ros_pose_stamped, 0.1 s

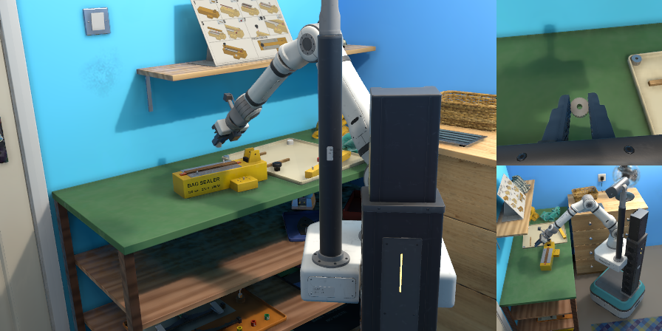R 525 549 128, 51 58 -64, 74 -67 -2, 20. Base. Camera -1305 112 624, 94 17 -30, 17 -98 -5
pose: {position: {x: 0.5248, y: 0.5491, z: 0.1278}, orientation: {x: -0.830, y: -0.362, z: -0.385, w: 0.179}}
gripper: {position: 0.0195}
base: {forward: 0.0000, left: 0.0000, turn_left: 0.000}

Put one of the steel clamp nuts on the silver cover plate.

pose: {position: {x: 0.4764, y: 0.5594, z: 0.1328}, orientation: {x: -0.841, y: -0.342, z: -0.383, w: 0.168}}
gripper: {position: 0.0000}
